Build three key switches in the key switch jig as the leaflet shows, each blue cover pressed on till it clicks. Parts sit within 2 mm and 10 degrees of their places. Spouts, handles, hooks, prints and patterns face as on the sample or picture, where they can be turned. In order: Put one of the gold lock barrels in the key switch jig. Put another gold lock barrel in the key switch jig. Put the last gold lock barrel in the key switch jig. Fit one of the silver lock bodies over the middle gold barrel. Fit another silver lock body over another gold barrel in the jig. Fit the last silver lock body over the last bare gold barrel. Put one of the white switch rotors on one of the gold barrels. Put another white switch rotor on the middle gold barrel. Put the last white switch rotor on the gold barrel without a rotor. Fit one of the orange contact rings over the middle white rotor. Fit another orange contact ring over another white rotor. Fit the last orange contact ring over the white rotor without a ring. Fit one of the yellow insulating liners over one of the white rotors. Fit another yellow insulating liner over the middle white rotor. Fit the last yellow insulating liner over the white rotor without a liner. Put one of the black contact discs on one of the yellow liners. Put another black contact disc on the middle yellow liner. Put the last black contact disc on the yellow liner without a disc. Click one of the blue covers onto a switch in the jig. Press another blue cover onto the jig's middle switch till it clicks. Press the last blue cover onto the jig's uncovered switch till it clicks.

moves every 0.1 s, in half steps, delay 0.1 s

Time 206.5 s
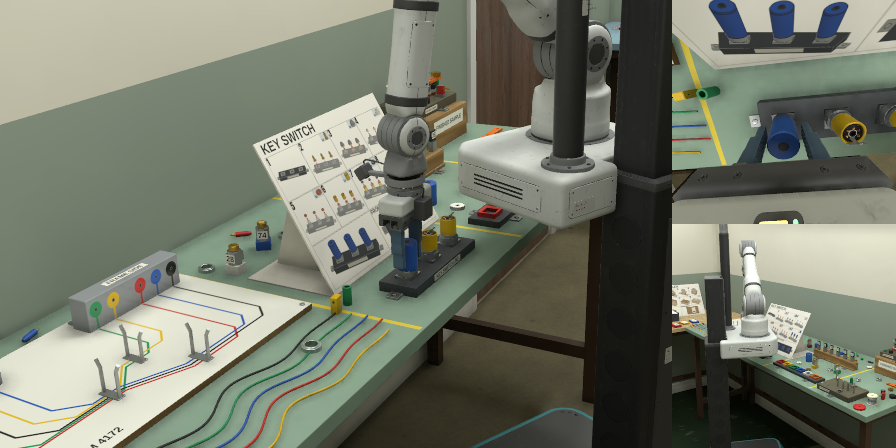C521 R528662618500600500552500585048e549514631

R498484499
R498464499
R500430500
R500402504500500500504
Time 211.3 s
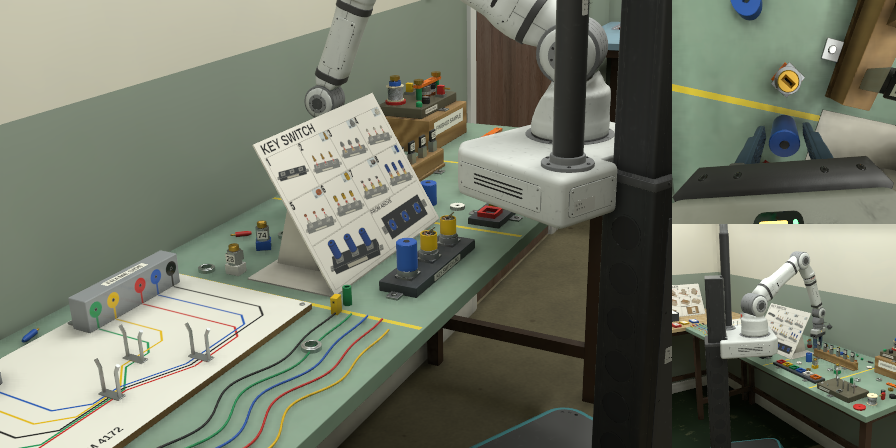C521 R493670723500600500597500477052e533529705

hold
hold
hold
hold
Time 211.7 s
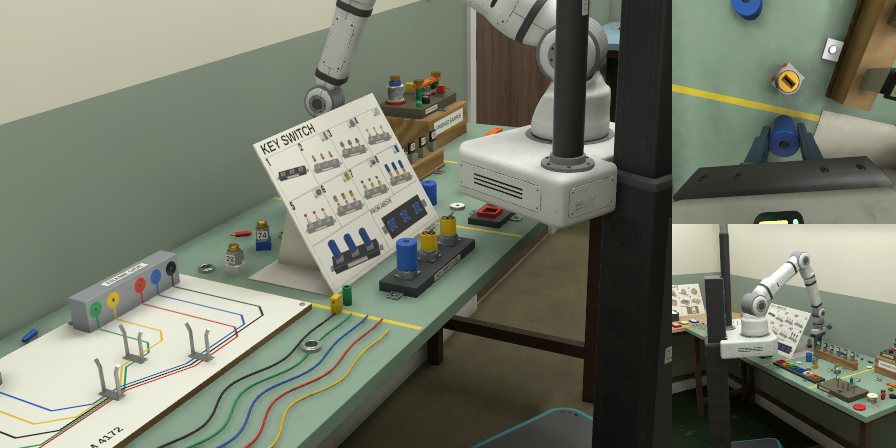C521 R493670723500600500597500477036e533530705

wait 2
R500486500
R500466500
R500430500
R501402498
R502378494
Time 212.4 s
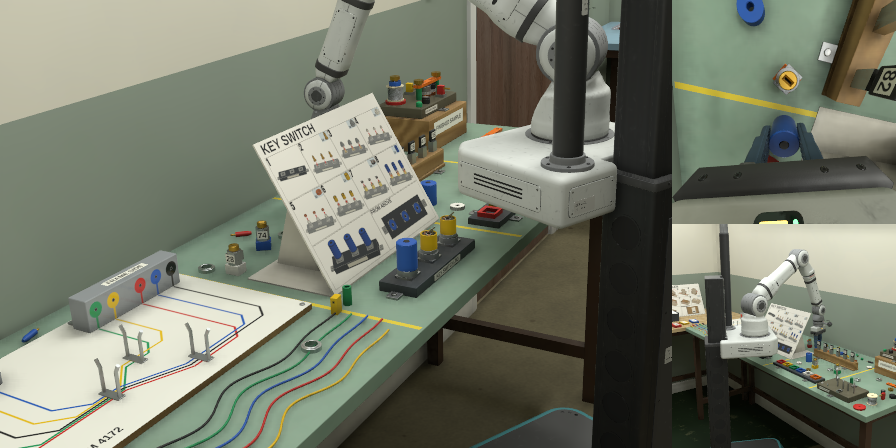C521 R493663723500600500597500477036e536525704

R508368490
R514362486
R519362480499498497500
R523364475
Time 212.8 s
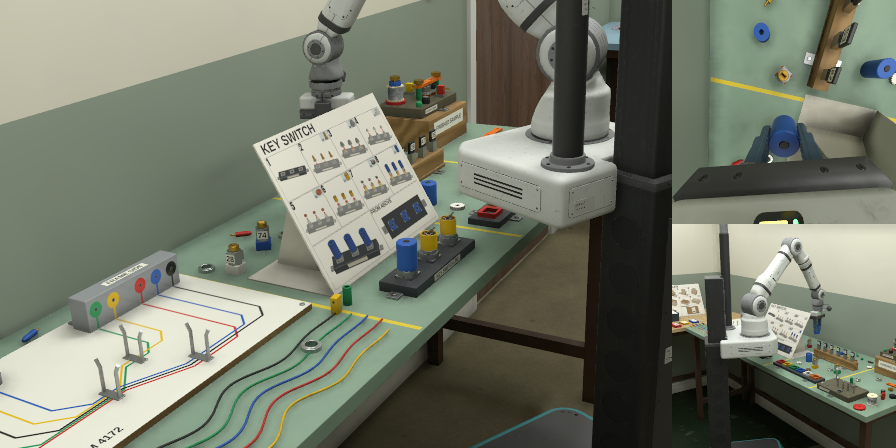C521 R494638721499600500597501477036e549508697

R526366469500496500500
R530370465500496500500
R532376459
R538400449499496497500
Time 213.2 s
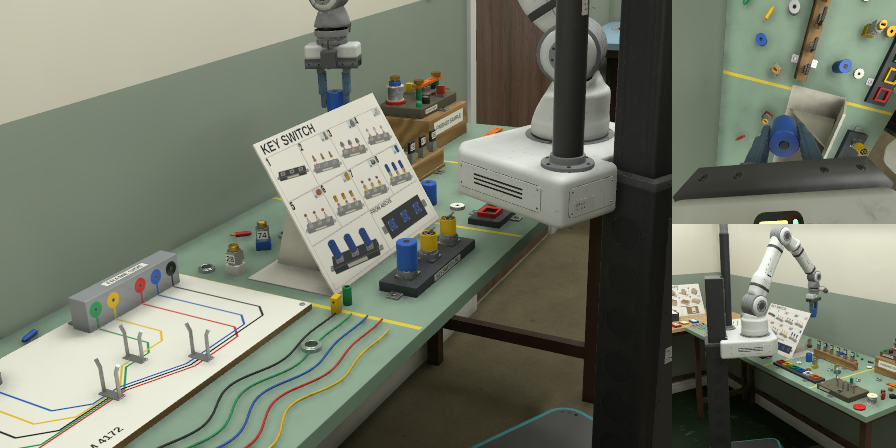C521 R499610715499600500598501480036e567494688

R544430436
R554462412500494500500
R561488393500492500500
R562512387500492500500
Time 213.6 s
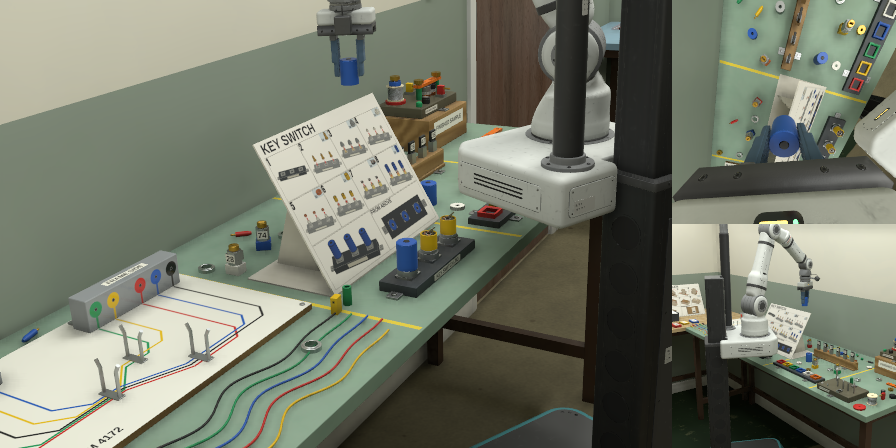C521 R508595702500600500598500482036e583486679

R555534393498492499500
R548560399498492499500
R543580401498494499500
R541590400498494499500
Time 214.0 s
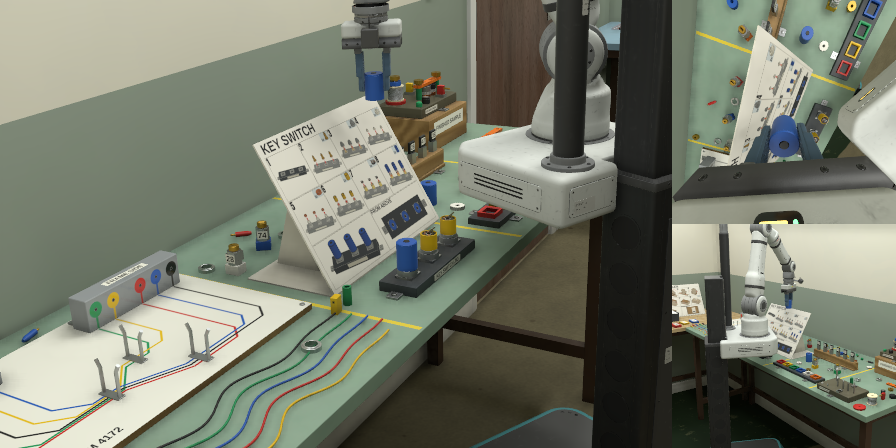C521 R519601680500600501599500488036e592484673

R541590400498494499500
R543590401500494500500
R543592401500494500500
R542592403498492499500
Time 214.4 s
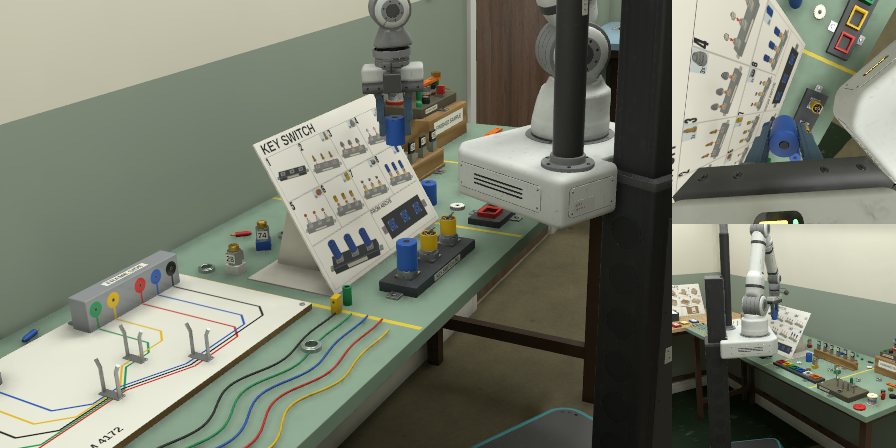C521 R528618660500600501600500492036e584486667

R541588406497494501500
R537580420497494501500
R531570435
R521554461
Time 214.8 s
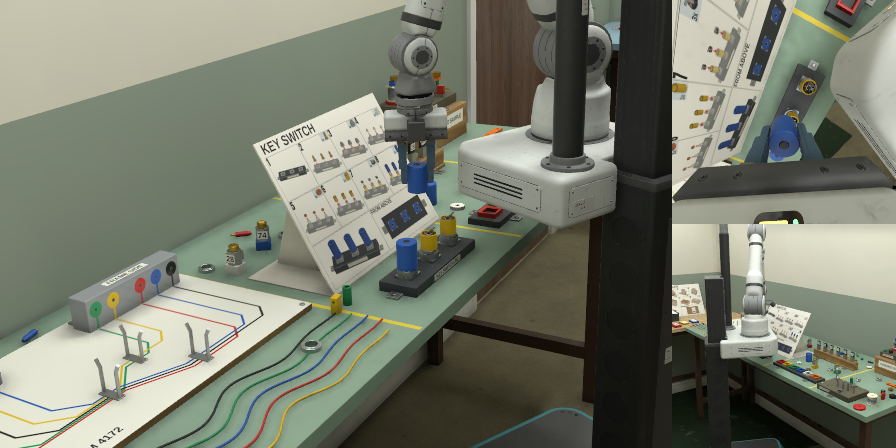C521 R536636642500600500600500497036e571492655

R511536479500498500500
R503518493
hold
hold
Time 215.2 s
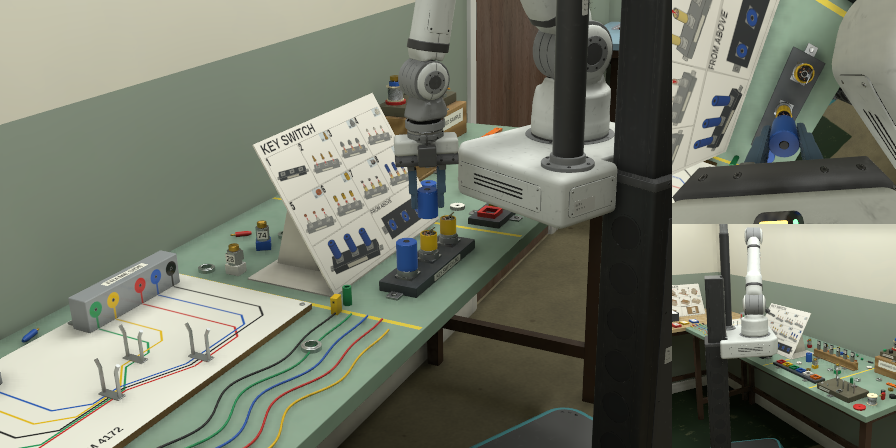C521 R539644636500600500600500498036e564497648

hold
hold
R500508500
R501516503
R501522503
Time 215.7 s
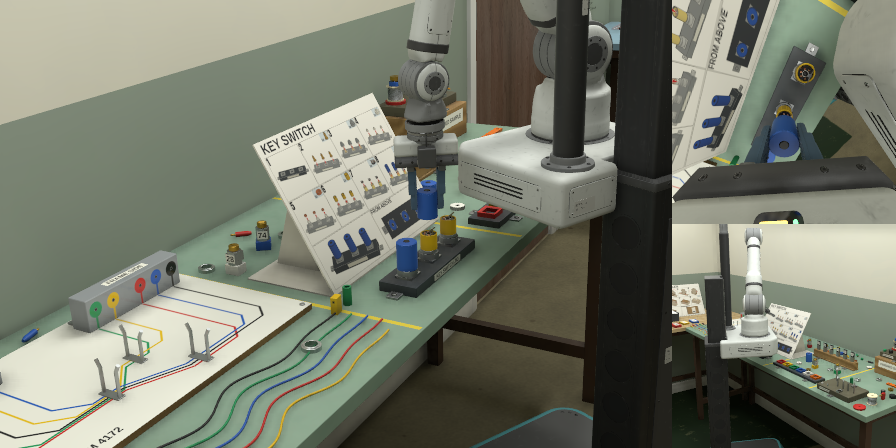C521 R539644636500600500600500498036e564497648

R500524500
R500524500
R500524500
R500524500
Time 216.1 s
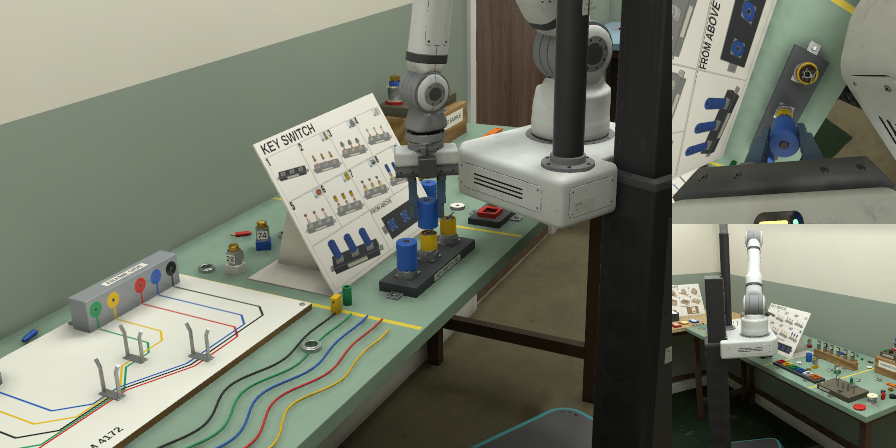C521 R539649636500600500600500498036e559500646

R500526500
R500528500
R500528500
R502528501
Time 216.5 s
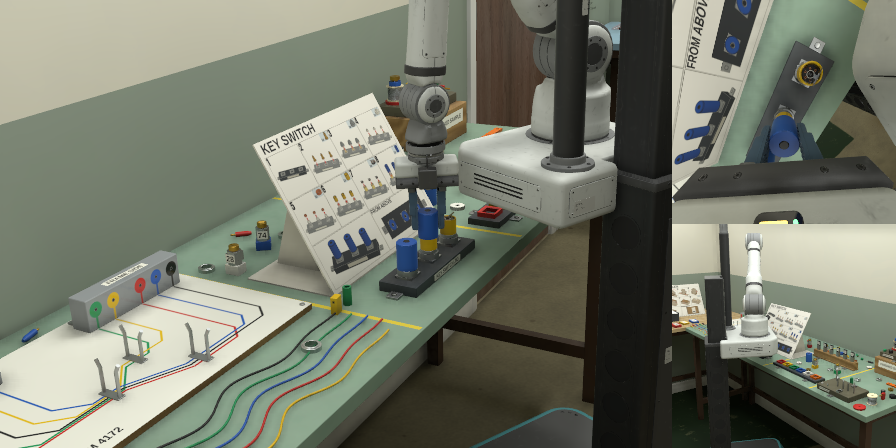C521 R539655636500600500600500498036e554505643

R500526500
R500520500
R500512500
hold
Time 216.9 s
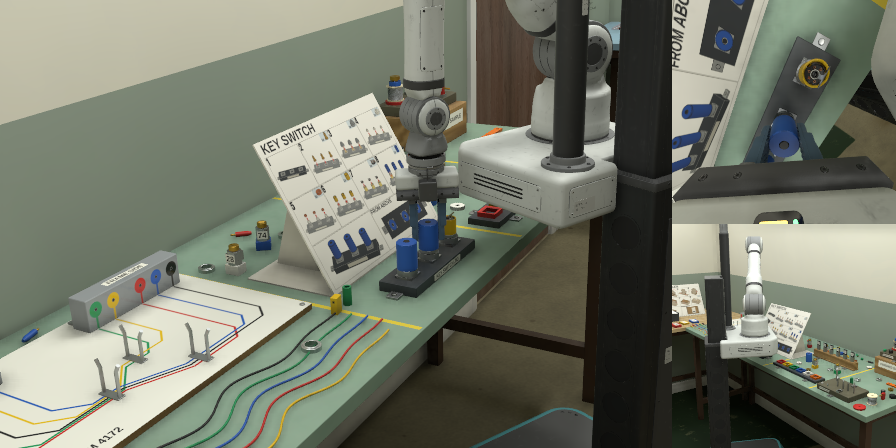C521 R539660636500600500600500498036e549509641

R500502500
hold
hold
hold
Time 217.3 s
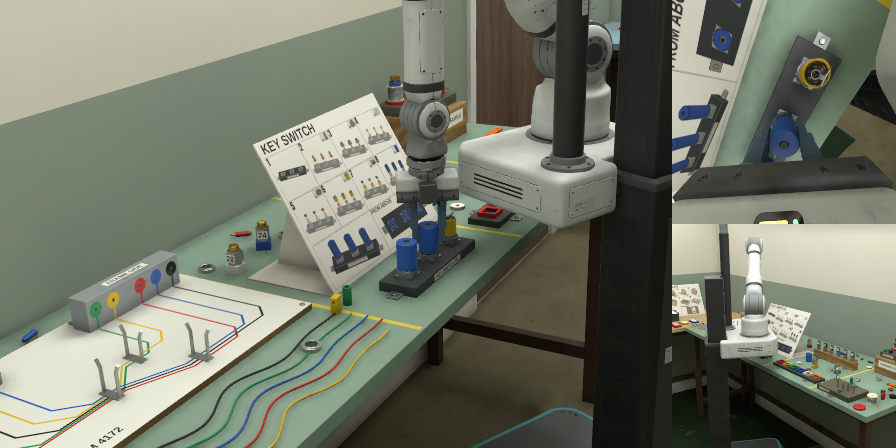C521 R539661636500600500600500498036e549510641

R500504500
R500510500
R500516500
R500520500
R500524500
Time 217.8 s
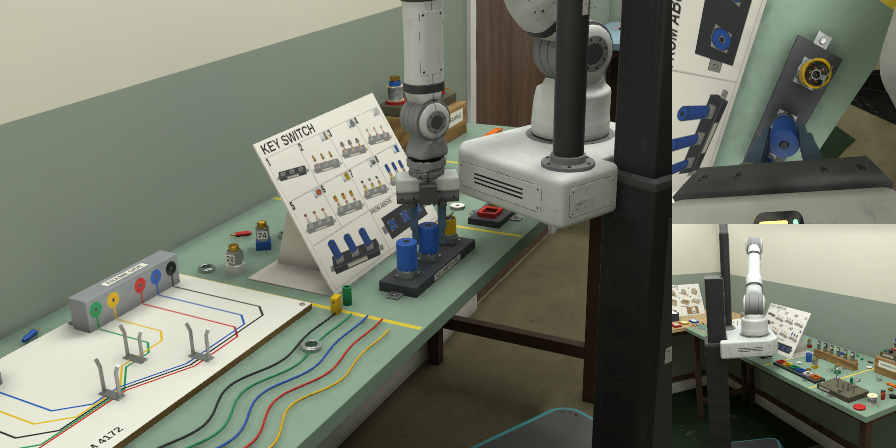C521 R539661636500600500600500498036e548510641

R500526500
hold
hold
hold
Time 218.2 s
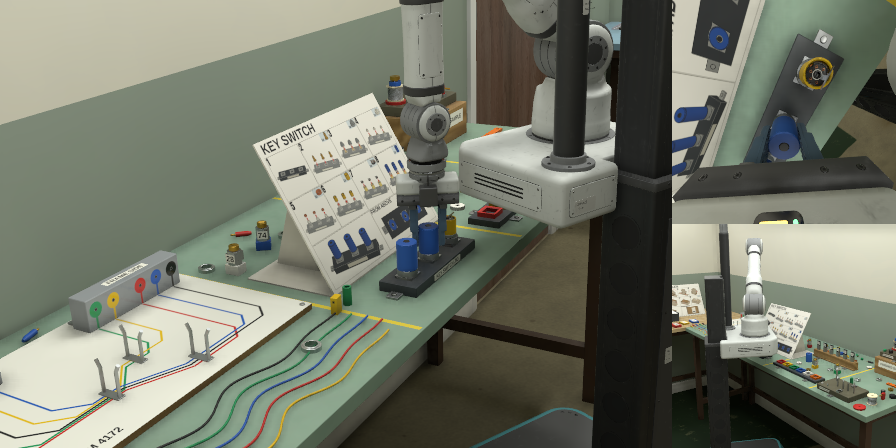C521 R539662636500600500600500498037e547511640

R500510500
R500502500501500498512
R500500500
R500500500500500500500
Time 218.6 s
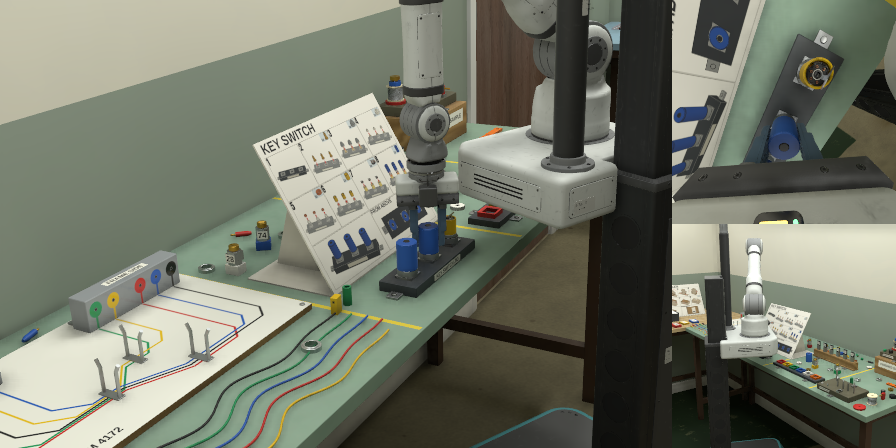C521 R539662636500600500600500498036e547511640

hold
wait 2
R500498500
R500486500
R500472500
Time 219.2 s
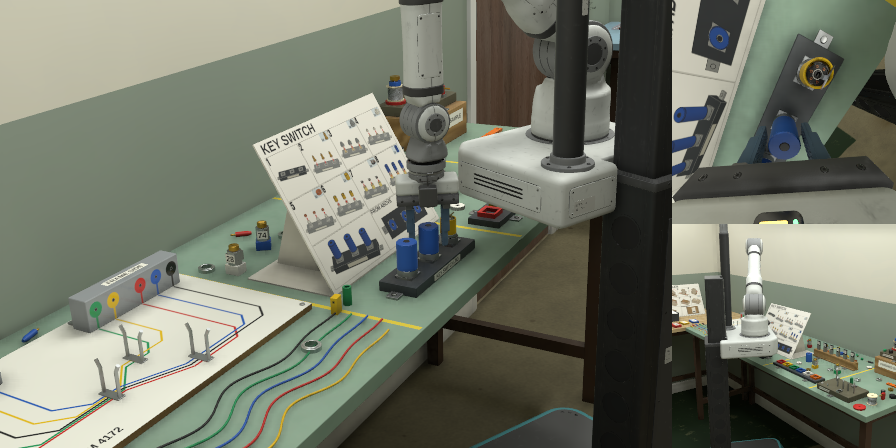C521 R539662636500600500600500498048e547511640

R500452500
R500438500
R500444500
R502464501
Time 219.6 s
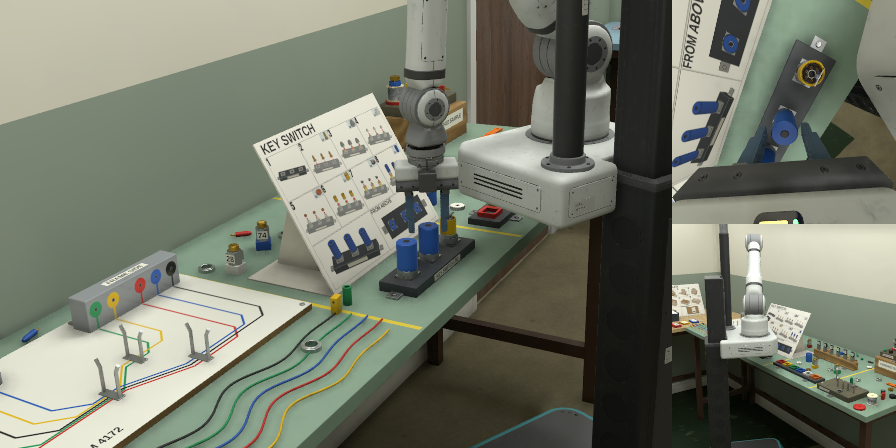C521 R539653636500600500600500498048e555504644

R500484500
hold
hold
hold
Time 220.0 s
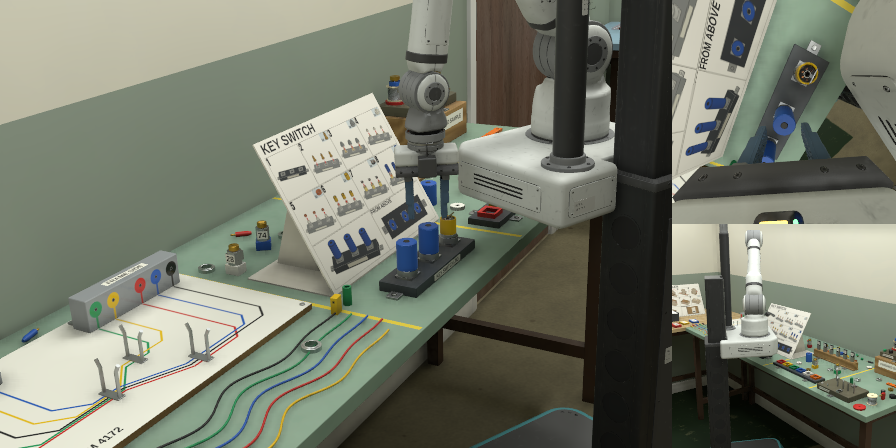C521 R539649636500600500600500498048e560500646

B498500500
B490500500
B480500500
B470500500
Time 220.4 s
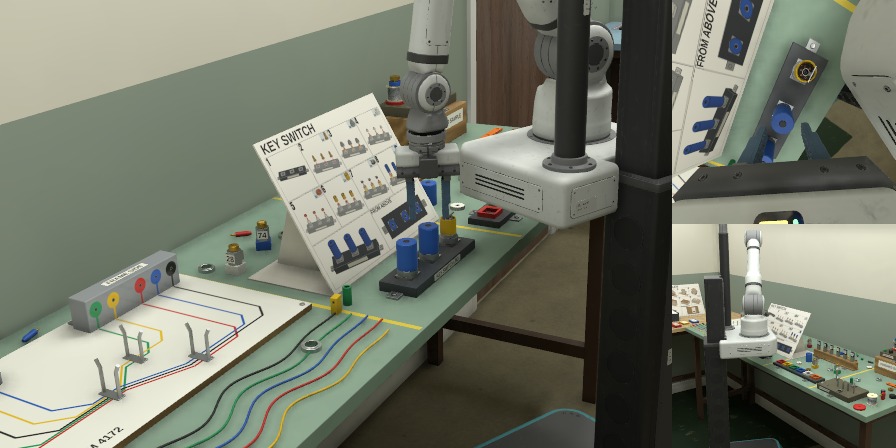C521 R540649635500600500600500498048e560500645

B461500500
B454500500
B451500500
B451500500
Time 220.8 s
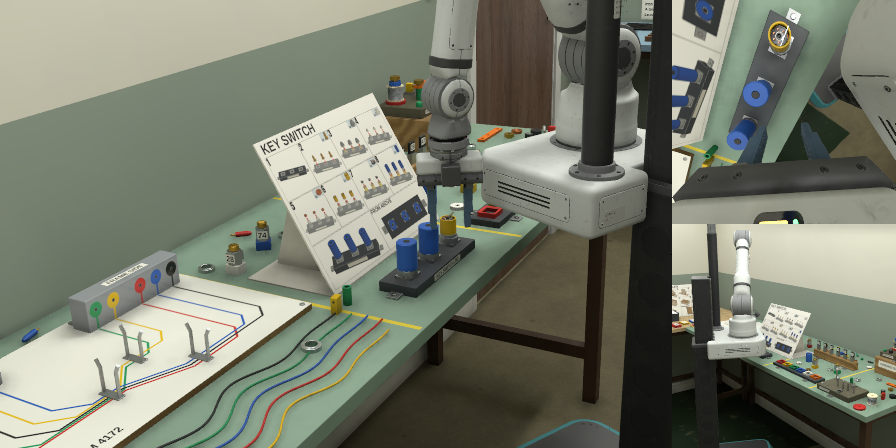C521 R549649621500600500600500498048e568500633

B453500501
B457500501
B464500501
B474500501
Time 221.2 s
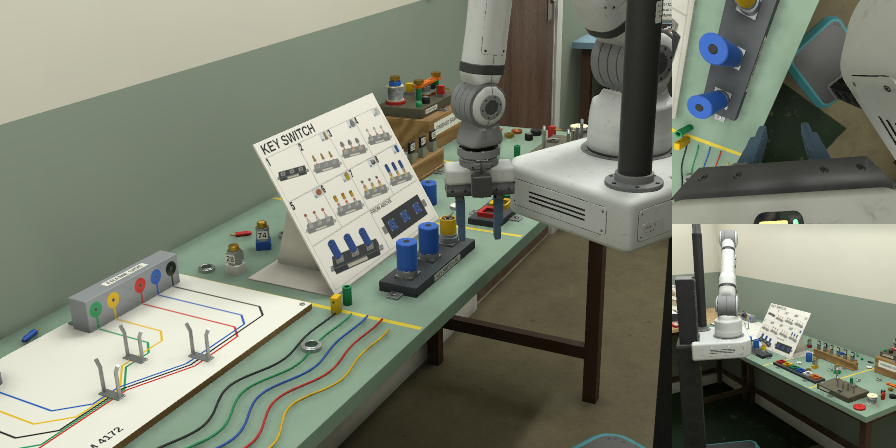C521 R560649606500600500600500498048e579500617

B485500501
R498500504
hold
hold
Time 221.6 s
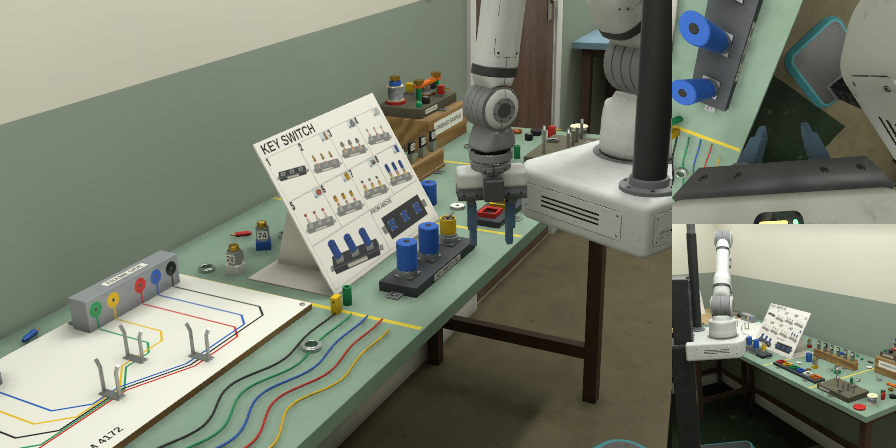C521 R563649601500600500600500498048e583500611

hold
R498488510500496500504 B500500500
R492478525500492500500
R482474560500482500500
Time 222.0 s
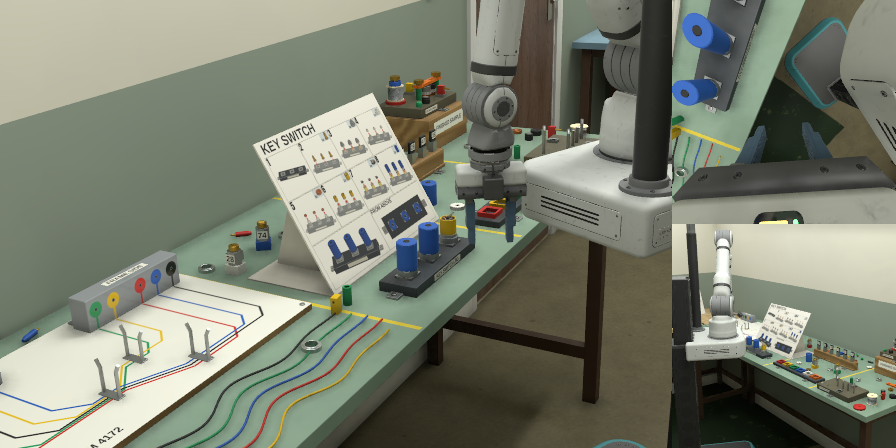C521 R562647603500600500600500500052e583499612

R473478593500472500500
R467480621500464500500
R469480632500460500500
R471480637500458500500
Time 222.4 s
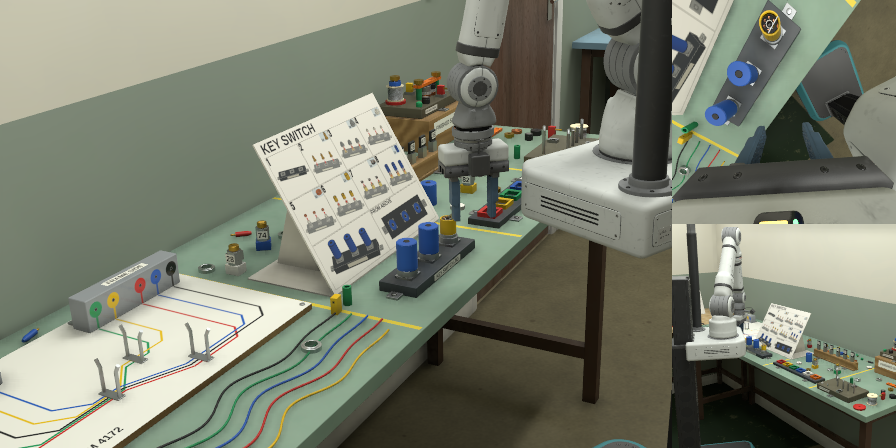C521 R557643622500600500598500520052e585496625

R474480641500456500500
R475482643500456500500
R478482642502458501500
R481482641502458501500
